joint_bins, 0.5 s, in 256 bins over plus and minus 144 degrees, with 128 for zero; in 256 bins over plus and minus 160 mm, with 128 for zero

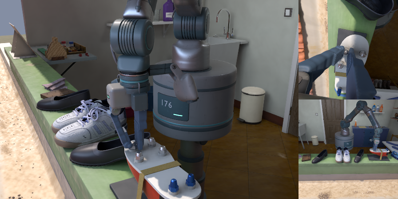R joints -18 42 96 0 42 -40, 585 182 143, -1 0 -100, -85 53 1, 12. Torso joints 327. Base. Camera 1060 598 470, -74 -59 -33, -62 79 -1

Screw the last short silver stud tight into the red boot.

128 128 127 128 128 179 25 128 128 128 128
